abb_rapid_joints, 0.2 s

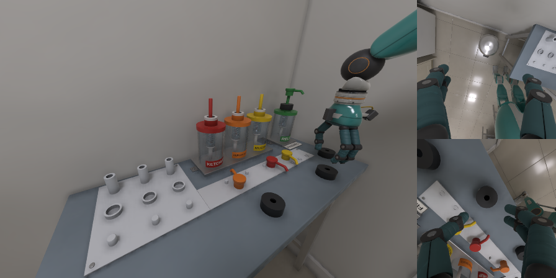R joints 83 127 -118 112 101 -46 -142, 181 -592 83, -1 1 -100, -70 71 1, 63, tips 0 -41 146, 12 40 147, -12 40 146. L joints 117 75 -86 88 -68 98 -51, 489 290 369, 0 0 -100, 0 -100 0, 126, tips 0 75 145, 12 -74 147, -12 -74 147. Torso joints 471. Base. Head -45 24. Camera 173 -65 293, 65 -64 -41, -70 -71 0
T_ROB_R: MoveAbsJ [82.6,127.1,-118.0,112.0,100.6,-46.3,-142.2], vmax, fine, tool0;
T_ROB_R: g_MoveTo 63.2;
T_ROB_R: Set_thumb [0.0,-40.7,145.5];
T_ROB_R: Set_index [11.5,39.6,146.6];
T_ROB_R: Set_middle [-11.5,39.5,146.3];
T_ROB_L: MoveAbsJ [116.7,74.7,-85.6,88.2,-67.9,97.7,-51.3], vmax, fine, tool0;
T_ROB_L: g_MoveTo 126.1;
T_ROB_L: Set_thumb [0.0,75.1,145.4];
T_ROB_L: Set_index [11.5,-74.1,146.5];
T_ROB_L: Set_middle [-11.5,-74.1,146.5];
Set_torso [471.2];
Set_base [0.0,0.0,0.0];
Set_head [-44.6,23.9];

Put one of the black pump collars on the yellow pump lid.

T_ROB_R: MoveAbsJ [81.3,125.4,-122.1,110.1,101.3,-41.1,-145.6], vmax, fine, tool0;
T_ROB_R: g_MoveTo 63.7;
T_ROB_R: Set_thumb [0.0,-41.0,145.5];
T_ROB_R: Set_index [11.5,40.0,146.6];
T_ROB_R: Set_middle [-11.5,39.9,146.4];
Set_base [-0.1,-0.1,0.0];
Set_head [-44.5,24.0];
